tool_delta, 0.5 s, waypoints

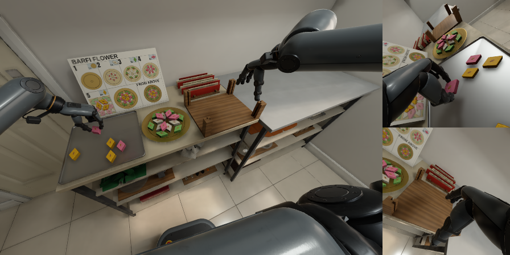R 222 269 442, 0 100 0, -25 0 97, 96, tips 17 -13 122, 29 106 123, 6 107 125, -18 107 121. L -429 424 383, -2 100 -1, -85 -2 -53, 16, tips 16 -22 124, 25 -64 125, 6 -44 66, -13 -41 59. Camera 498, 0 74 67, 100 0 0

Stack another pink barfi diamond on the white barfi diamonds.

R500500500500500500500 L526408497501500457485t501492499i500508498m500499500r500500500
